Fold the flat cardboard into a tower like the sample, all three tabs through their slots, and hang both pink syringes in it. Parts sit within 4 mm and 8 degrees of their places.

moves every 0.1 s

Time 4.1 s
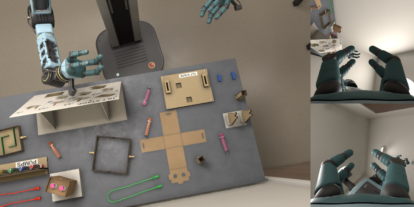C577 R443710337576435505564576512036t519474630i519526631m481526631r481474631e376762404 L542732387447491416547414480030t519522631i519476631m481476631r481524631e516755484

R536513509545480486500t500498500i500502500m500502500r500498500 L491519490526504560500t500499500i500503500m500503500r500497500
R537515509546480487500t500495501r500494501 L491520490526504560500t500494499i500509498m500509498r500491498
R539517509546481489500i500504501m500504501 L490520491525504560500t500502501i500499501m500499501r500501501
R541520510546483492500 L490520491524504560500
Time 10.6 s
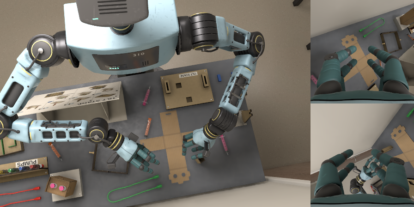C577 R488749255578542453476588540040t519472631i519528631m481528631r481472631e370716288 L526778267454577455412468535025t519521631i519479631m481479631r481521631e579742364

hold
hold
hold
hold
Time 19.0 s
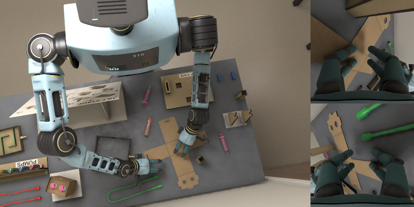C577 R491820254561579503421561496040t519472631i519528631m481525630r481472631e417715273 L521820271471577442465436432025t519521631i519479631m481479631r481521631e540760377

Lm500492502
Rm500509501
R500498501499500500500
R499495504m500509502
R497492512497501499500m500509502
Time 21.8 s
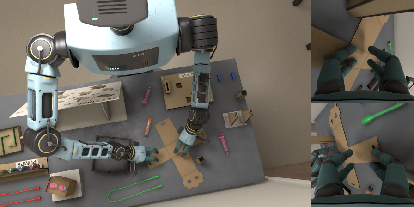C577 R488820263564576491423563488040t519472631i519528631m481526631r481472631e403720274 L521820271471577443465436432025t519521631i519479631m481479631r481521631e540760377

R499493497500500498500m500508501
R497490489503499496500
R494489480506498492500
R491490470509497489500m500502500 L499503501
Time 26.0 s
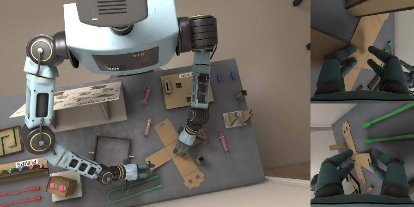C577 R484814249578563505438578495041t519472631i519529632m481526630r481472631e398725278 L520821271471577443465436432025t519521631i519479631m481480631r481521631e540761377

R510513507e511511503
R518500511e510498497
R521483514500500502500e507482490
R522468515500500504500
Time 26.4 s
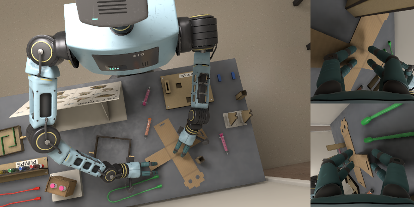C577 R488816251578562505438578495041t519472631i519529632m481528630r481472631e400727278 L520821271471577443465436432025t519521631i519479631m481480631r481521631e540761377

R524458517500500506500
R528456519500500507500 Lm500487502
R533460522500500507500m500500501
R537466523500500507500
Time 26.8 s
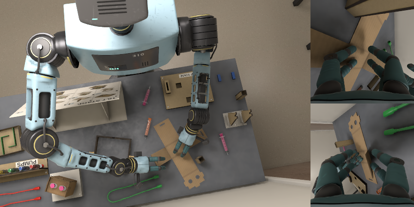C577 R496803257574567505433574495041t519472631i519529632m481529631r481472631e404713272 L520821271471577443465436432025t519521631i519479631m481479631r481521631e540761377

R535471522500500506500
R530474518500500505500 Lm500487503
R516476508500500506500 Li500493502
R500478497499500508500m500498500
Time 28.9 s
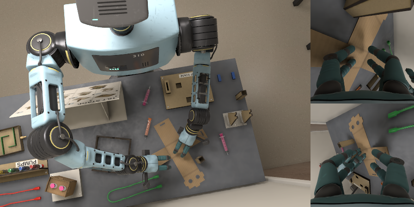C577 R499794256560580503420560496041t519472631i519529632m481528631r481472631e420690271 L520819271471577443465436432030t519521631i519475633m481473633r481521631e540761377

R491530505500505500500 L507457498498504502500i500498500m500490501e518494503
R488530503500505499500 L508443498496508503500i500504499m500503499e529491501
R486528500500504497500 L509438496494513505500i500505498m500510498
R484524496499502495500 L512441490493517507500i500505499m500511498
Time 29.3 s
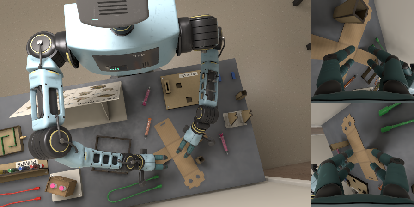C577 R496803257561579500421561500041t519472631i519529632m481528631r481472631e417698270 L523802270464574443461432437027t519521631i519477632m481473632r481521631e547758378

R484521494499501494500 L517450483492519508500i500503499
R484520494499500493500 L523464474491521509500m500504499
R485519494500500493500 L529477467491522509500
R486520495500500493500 L535487461490522509500
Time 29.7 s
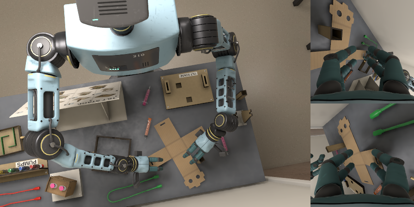C577 R492809255566575500425566500041t519472631i519529632m481528631r481472631e408709271 L530792262445565448455424453025t519521631i519479631m481478631r481521631e560756370

R488520495500500493500 L540494457490522509500
R490520496500500493500 L541503457491520509500
R491519497499500494500 L540511460492517508500
R492517498499501495500 L533524471494512506500
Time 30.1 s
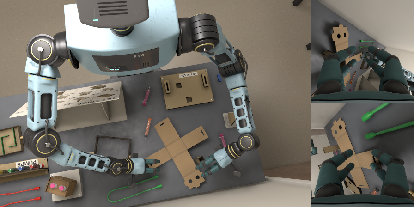C577 R489815253571570500430571500041t519472631i519529632m481528631r481472631e402720274 L542793249429554456455416470025t519521631i519479631m481479631r481521631e565755350

R494514499 L525537482496507503500
R496511500 L515545492
R498508501500500499500 L507547498
R499506501 L501541500
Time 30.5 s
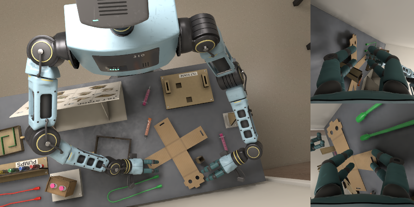C577 R488819253573569500431573500041t519472631i519529632m481528631r481472631e401725277 L548806245425551457456414474025t519521631i519479631m481479631r481521631e563754338

R499505501 L499532501
L498520501500500499500
Rm500503501
L499504501
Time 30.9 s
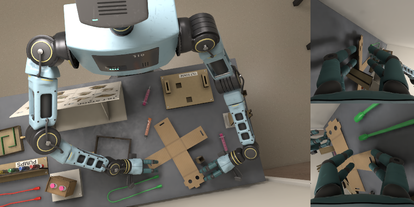C577 R488820253573569500431573500039t519472631i519527631m481524630r481472631e401726277 L547813245426551457455414474025t519521631i519479631m481479631r481521631e560754334

Ri500501500m500505502
Ri500502500m500506502
Rm500507502
Rm500509502
L498502501501500497500
Ri500503500m500510502 L497506500502500495500
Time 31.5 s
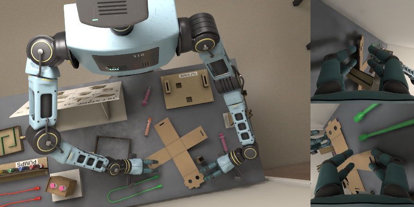C577 R488820253573569500431573500039t519472631i519527631m481524630r481472631e401726277 L547813245426552458455415474025t519521631i519479631m481479631r481521631e560754334

Rm500511502 L494510499503501492500
Rm500512502 L491511497503501492500
Rm500512502 L486511494502501494500
Rm500513502 L484509492
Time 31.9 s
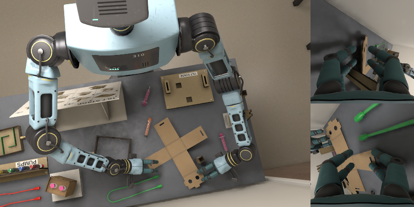C577 R488820253573569500431573500040t519472631i519528631m481525630r481472631e401726277 L545816245430559460448419472025t519521631i519479631m481479631r481521631e559754333

L485508493
Rm500514502 L488505494
Rm500515502 L492503496
hold
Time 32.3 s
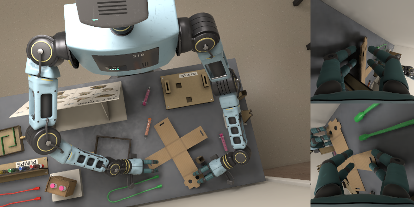C577 R488820253573569500431573500040t519472631i519528631m481525631r481472631e401726277 L541819242430560460447420472025t519521631i519479631m481479631r481521631e557755331

Rm500516502 L498500500
hold
Ri500502501m500517502
Rm500518502
Lt500495500i500505500m500505500r500495500
Rm500518501
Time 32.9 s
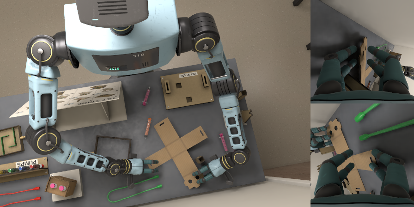C577 R488819253573569500431573500041t519472631i519529631m481526631r481472631e401726277 L541819242431560460447420472021t519518631i519481631m481481631r481519631e557755331

Ri500501500m500519501 L499499500t500495500i500505500m500505500r500494500
L498497500501500499500t500495500i500505500m500505500r500494500
Rm500520501 L497496500t500495500i500505500m500505500r500495500
L497496500501499499500t500495500i500505500m500505500r500494500
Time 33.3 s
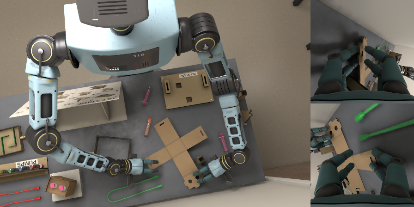C577 R488819253573569500431573500041t519472631i519529631m481526631r481472631e401726277 L540818242431561461447421471009t519512631i519487631m481486631r481512631e557755331

L497496499t500495500i500505500m500505500r500494500
Rm500521501 L497495499501499500500t500495500i500505500m500505500r500494500
L497495499501500499500t500495500i500505500m500505500r500494500
Ri500500501 L495493499498503498500t500498500i500505500m500503500
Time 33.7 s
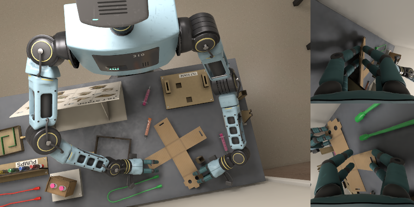C577 R488819253573569500431573500041t519472631i519529631m481526631r481472631e401726277 L539817242432561461446421470000t519507632i519491632m481490632r481507632e557755332

Ri500499500m500522501 L493491498494506495500t500495497i500508496m500509496r500492496
L489486497486513492500t500490494i500516491m500517491r500484491
Rm500522501 L485482497478519488500t500485492i500522487m500523487r500478486
Rm500523501 L482477498471525485500t500486493i500521488
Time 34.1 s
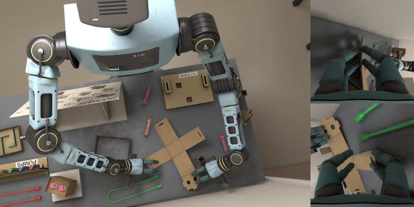C577 R488819253573569500431573501040t519472631i519528631m481526631r481472631e401726277 L536813241432562461436424490000t519506630i519492631m481492631r481505631e558755333

L480475500465529483500m500521488
L479474504461532483500
Rm500524501 L479475508458533484500
L480476512456533485500
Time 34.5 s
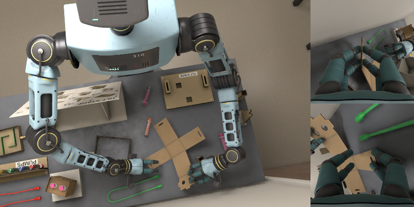C577 R488819253573569500431573501040t519472631i519528631m481526631r481472631e401726277 L530805241430558459429443541000t519505630i519492631m481492631r481506631e558756338

L481478516454532485500
Rm500525501 L483480520453531485500
L484482524453529485500
L485484527452528485500
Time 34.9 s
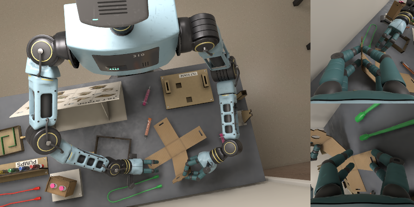C577 R488819253573569500431573501040t519472631i519528631m481527631r481472631e401726277 L525799247425549456443486581000t519506630i519492631m481492630r481506631e559758346

Rm500526501 L487487529452527484500
L487490530451526483500
L488493531451525482500
Rm500526500 L487496531452524480500
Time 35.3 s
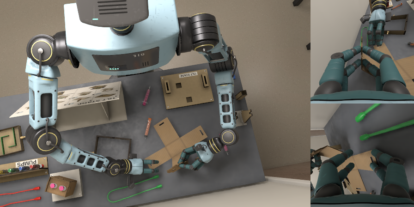C577 R488819253573569500431573500040t519472631i519528631m481527631r481472631e401726277 L521795256421540454469539587000t519506630i519492631m481493630r481506631e557759356

L486498530453523477500
L485501530453523476500
L486503529453523475500
L487505527455522475500
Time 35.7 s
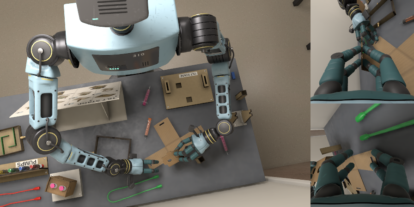C577 R488819253573569500431573500040t519472631i519528631m481527631r481472631e401726277 L516795266419537454503581559000t519506630i519492631m481493630r481506631e555759365

Rm500527500 L489507525458520476500
L492507520465516480500
L494506515473513485500
L496503509483508490500
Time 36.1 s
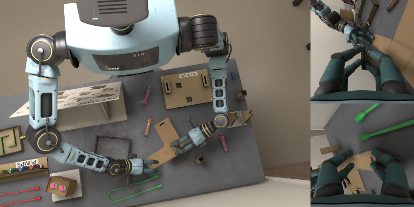C577 R488819253573569500431573500040t519472631i519528631m481527631r481472631e401726277 L514797271420537454527593527000t519506630i519492631m481493630r481506631e553758371

Lt500488494m500519489
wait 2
Rm500528500
hold
R499503501 L500500500
R499500501499500498500m500528499
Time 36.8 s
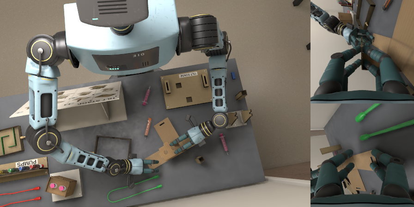C577 R488819253573569500431573500040t519472631i519528631m481527631r481472631e401726277 L513798272420537454532593519000t519506630i519492631m481493630r481506631e553758372

R498497500499500496500
R493496495499500495500 L501500500500500501500
R488495489499500494500e488506505
R485498485499500494500m500522499e491507505 L501500500499500501500
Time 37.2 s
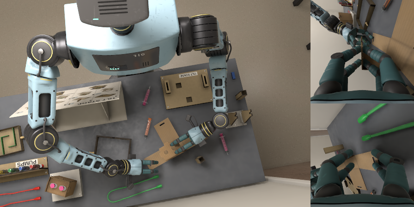C577 R487817252575566500434575500040t519472631i519528631m481535631r481472631e399727278 L514798272419537454531593519000t519506630i519492630m481493630r481506631e553758372

R485500485499500495500m500519500e493508505 L501500501499500501500
R490504490m500516500 L501501501498500501500
R496505496499500498500m500506500 L501501502
R503506505m500504500 L501501501499500501500i500521488m500519490r500477486
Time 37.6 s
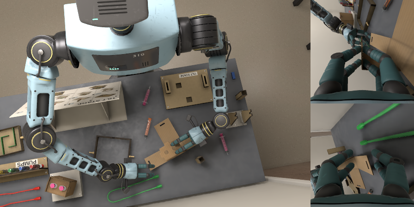C577 R484817249578562500438578500040t519472631i519528631m481537632r481472631e397728279 L514798272419535453530594517000t519506630i519492630m481493630r481506631e552759372

R509504511499500498500m500504501
R513497516500500495500m500504501
R513489516500500491500m500503501
R510479516500500485500m500502501
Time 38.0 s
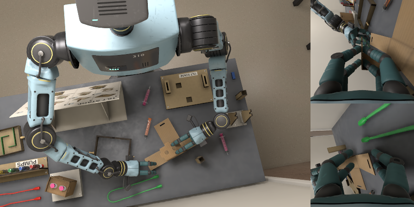C577 R486818251580561500439580500040t519472631i519528631m481535632r481472631e396731280 L515798272418534453529594517000t519506630i519492630m481493630r481506631e552759371

R507470515499500480500m500497500 L499499502500500499500
R510466518499500483500m500493499 L497499501501500498500
R515466520m500492499 L496499500501500497500
R522472519500500497500m500494499 L496499499
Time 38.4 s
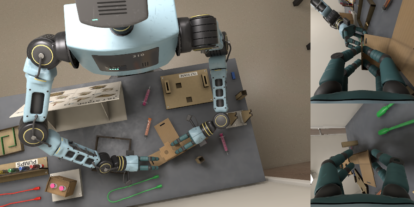C577 R490808257589545500455589500040t519472631i519528631m481532632r481472631e389734285 L514798272419536454531593518000t519506630i519493630m481493630r481506631e553759372

R524480518500500502500 L498499499501500498500
R522487515500500505500m500497499
R517490511500500505500
R512493508500500504500
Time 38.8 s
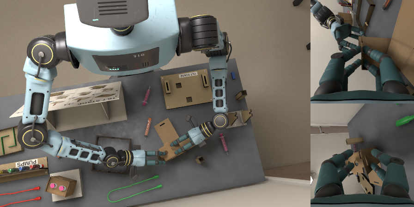C577 R496803261588547499453588500040t519472631i519528631m481529631r481472631e391730282 L514798272419537454532593519000t519506630i519493630m481493630r481506631e553758371

R508495506
hold
R502498502500500501500
hold
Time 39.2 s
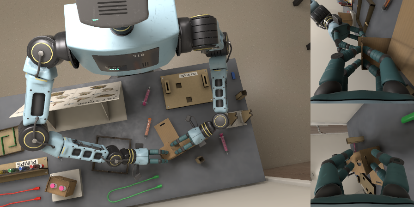C577 R499801263587550499450587500040t519472631i519528631m481529631r481472631e392729280 L514798272419537454532593519000t519506630i519493630m481493630r481506631e553758371

Rm500498500
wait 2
R501499502m500497500
hold
R502498502
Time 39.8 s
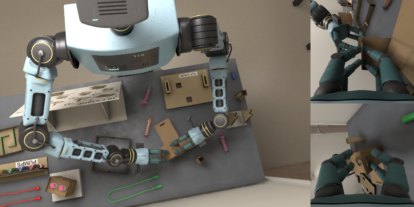C577 R499801263586551499449586500040t519472631i519528631m481529631r481472631e392728280 L514798272419537454532593519000t519506630i519493630m481493630r481506631e553758372

R502498502
hold
Rm500496500
Rm500495500
hold
Rm500494499
hold
R500499501
R492500501500500498500m500493499
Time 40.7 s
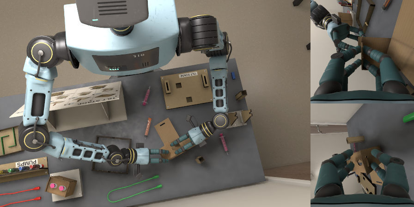C577 R499801263586551500449586499040t519472631i519528631m481530631r481472631e393728280 L514798272419537454532593519000t519506630i519493630m481493630r481506631e553758372

R482500502500500497500 L498500500
R469502505500498496500 L498498500
R461504510500495496500 L498494500
R463506522500488499500m500502500e478493506 L499486501
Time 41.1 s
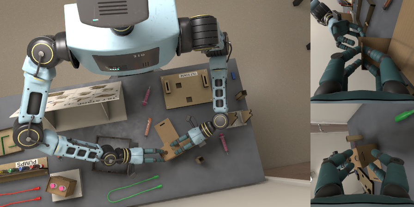C577 R492801264588548501452588499040t519472631i519528631m481524631r481472631e386729283 L514797272419537454532593519000t519506630i519493630m481493630r481506631e553758371

R470508535500482502500m500504500e489486498 L500478501
R478509545500477505500 L500471501
R485510552499476506500 L500469501
R492512556499480505500 L500470501
